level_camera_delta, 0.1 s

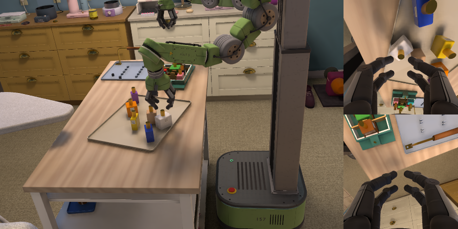R -76 562 1989, 0 100 0, -88 1 47, 14, tips 18 -15 146, 18 15 147, -18 15 146, -18 -15 146. L -101 667 1267, 4 97 26, -99 0 14, 30, tips 18 23 146, 18 -23 146, -18 -23 147, -18 23 146. Base. Camera 768, -5 49 87, 100 9 0

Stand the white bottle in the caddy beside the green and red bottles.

R500500500500500500501t500500500i500500500m500500500r500500500 L500518502500500500480t500488500i500512500m500512500r500489500 B500500500
